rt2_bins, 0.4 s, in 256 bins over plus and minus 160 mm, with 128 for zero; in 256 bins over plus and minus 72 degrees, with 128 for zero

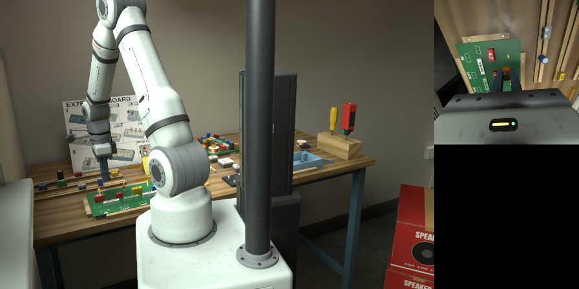R 261 -391 81, -1 0 -100, 21 -98 -1, 14. Base. Camera 142 766 544, -21 -93 -31, -97 23 -2

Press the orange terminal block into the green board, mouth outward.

0 129 198 121 128 128 128 255 128 128 128
